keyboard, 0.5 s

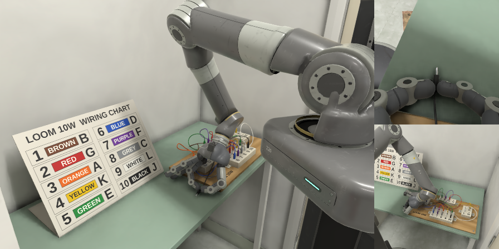R 45 553 747, -40 73 -55, -87 -12 47, 2, tips 0 -14 158, 30 118 163, 0 10 160, -30 122 160. Base. Camera 562, 0 38 92, 100 -1 0

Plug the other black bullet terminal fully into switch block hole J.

> r24 x2 thumb 0 2 -1 index 0 -10 7 middle 0 -3 -2 ring 0 -9 5
